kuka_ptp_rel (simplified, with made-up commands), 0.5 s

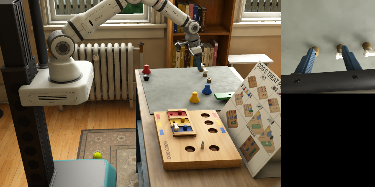R joints -19 54 74 -5 40 18, 716 216 91, 24 1 -97, -7 100 0, 54. Torso joints 497. Base. Camera 364 -1428 751, 2 89 -45, 100 -2 0

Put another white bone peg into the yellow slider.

PTP_REL {A1 -6.65, A2 11.38, A3 -23.00, A4 -1.68, A5 11.20, A6 6.45}
